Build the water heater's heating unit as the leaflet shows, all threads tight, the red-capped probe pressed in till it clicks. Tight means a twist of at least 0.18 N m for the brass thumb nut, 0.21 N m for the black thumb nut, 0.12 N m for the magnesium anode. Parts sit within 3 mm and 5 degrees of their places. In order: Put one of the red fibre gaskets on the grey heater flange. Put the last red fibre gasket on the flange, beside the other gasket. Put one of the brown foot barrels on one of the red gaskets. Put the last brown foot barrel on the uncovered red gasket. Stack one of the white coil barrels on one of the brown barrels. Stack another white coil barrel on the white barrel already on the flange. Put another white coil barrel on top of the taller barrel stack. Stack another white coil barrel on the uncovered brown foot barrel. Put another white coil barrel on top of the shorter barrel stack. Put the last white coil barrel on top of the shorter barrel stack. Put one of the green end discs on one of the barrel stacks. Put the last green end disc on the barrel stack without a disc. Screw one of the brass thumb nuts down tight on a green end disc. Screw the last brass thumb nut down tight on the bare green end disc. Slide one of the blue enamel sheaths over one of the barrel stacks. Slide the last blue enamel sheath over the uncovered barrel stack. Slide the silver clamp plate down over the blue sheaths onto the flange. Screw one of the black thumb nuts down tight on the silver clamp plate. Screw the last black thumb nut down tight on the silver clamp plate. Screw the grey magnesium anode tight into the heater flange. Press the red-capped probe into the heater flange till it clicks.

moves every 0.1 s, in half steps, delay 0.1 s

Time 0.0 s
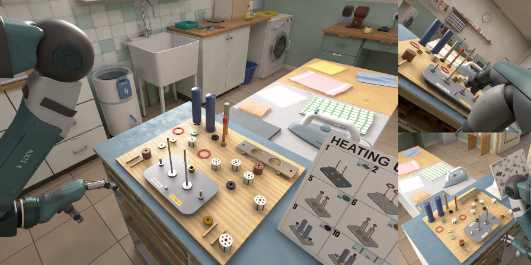C537 R431624339535588532572453551096t515488623i521606624m504606625e443528343

hold
B500500496
B500500486
B500500470
R501500498 B500500456
B500500444
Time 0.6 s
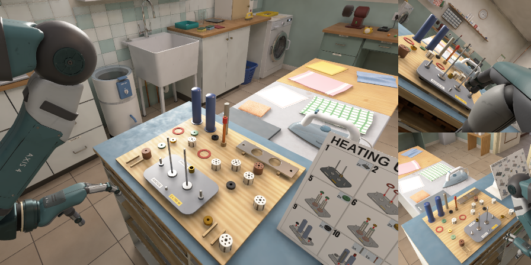C537 R434624335537588530574453547096t515488623i521606624m504606625e445528340

B500500435
B500500428
B500500424
R502500498 B500500424
B500500427
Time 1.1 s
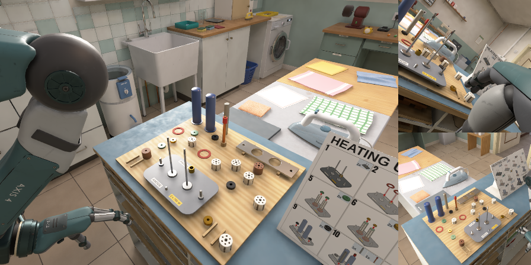C537 R445624317543588520584453527096t515488623i521606624m504606625e457528320

B500500433
R498500500500500500500 B500500441
B500500453
B500500467
B500500481
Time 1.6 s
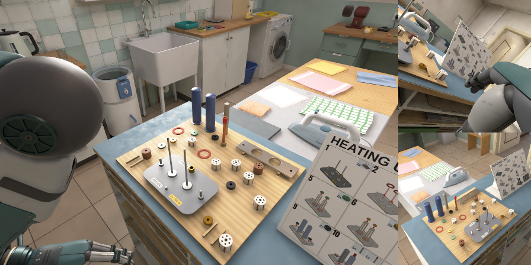C537 R450624299546588511588453508096t515488623i521606624m504606625e463528298

R500500502 B503500493
B515500500
B531500501
B545500501
B552500500
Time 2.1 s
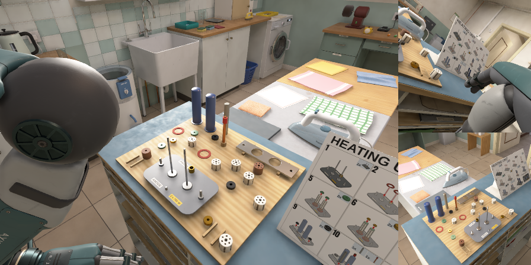C537 R458624298547588510588452507096t515488623i521606624m504606625e469528295

B551500500
B543500500
B530500500
B514500500
B503500506
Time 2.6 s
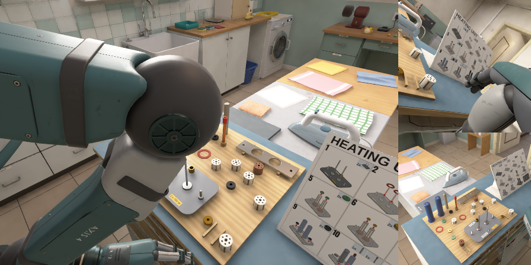C537 R481625300546588510588453507096t515488623i521606624m504606625e493528297

B498500518
B499500532
R502500502500500500500 B500500544
R502500502 B500500554
B500500564
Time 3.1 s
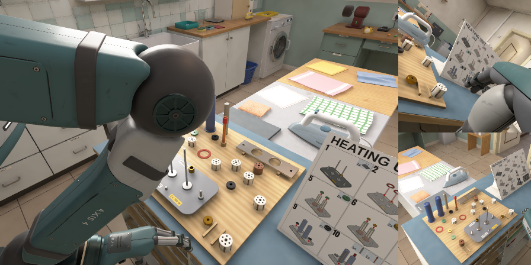C537 R479624308545588514587453516096t515488623i521606624m504606625e492528305

B500500571
B500500576
R500500502 B500500579
B500500579
B500500577
